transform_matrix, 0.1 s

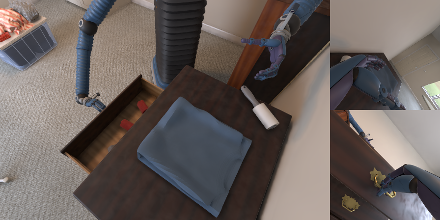R 620 -585 42, 65 66 -37, 26 27 93, 0, tips 14 33 144, 20 45 142, 6 44 141, -11 47 138. L 837 62 598, 13 -99 -1, -96 -13 24, 116, tips 15 27 139, 23 -111 142, 6 -111 142, -11 -111 137. Camera 1244 -323 1007, -51 10 -85, 18 98 1
right matrix: -0.712 0.263 0.651 0.620 0.702 0.266 0.661 -0.585 0.001 0.928 -0.374 0.042; gripper: 0.000; thumb: 0.014 0.033 0.144; index: 0.020 0.045 0.142; middle: 0.006 0.044 0.141; ring: -0.011 0.047 0.138
left matrix: 0.238 -0.963 0.129 0.837 0.022 -0.128 -0.992 0.062 0.971 0.239 -0.009 0.598; gripper: 0.116; thumb: 0.015 0.027 0.139; index: 0.023 -0.111 0.142; middle: 0.006 -0.111 0.142; ring: -0.011 -0.111 0.137

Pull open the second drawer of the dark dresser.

right matrix: -0.709 0.266 0.653 0.616 0.705 0.264 0.658 -0.591 0.002 0.927 -0.375 0.045; thumb: 0.019 0.067 0.138; index: 0.018 0.026 0.131; middle: 0.005 0.038 0.137; ring: -0.010 0.039 0.134
left matrix: 0.237 -0.963 0.129 0.836 0.023 -0.127 -0.992 0.062 0.971 0.238 -0.008 0.598
